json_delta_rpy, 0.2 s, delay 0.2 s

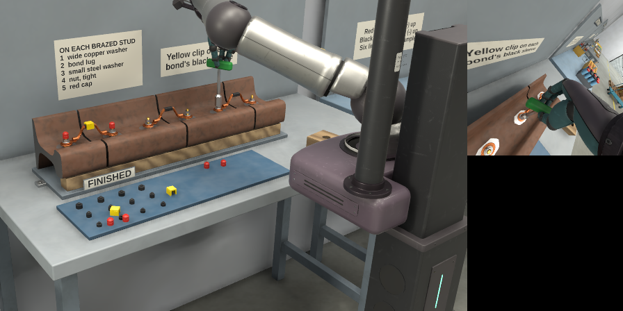R 684 -52 1042, 0 0 -100, 35 -94 0, 14, tips 14 33 124, 23 61 125, 7 62 124, -10 43 56, -22 42 51. Base. Camera -711 1003 1539, 71 -57 -41, -61 -79 4

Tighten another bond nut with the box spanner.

{"arm": {"position": {"x": -0.4, "y": 0.2, "z": 7.8}, "rotation": {"roll": 0.0, "pitch": 0.0, "yaw": 1.3}, "grip": 0.00, "thumb": {"thumb_x": -0.6, "thumb_y": -0.9, "thumb_z": 1.0}}}
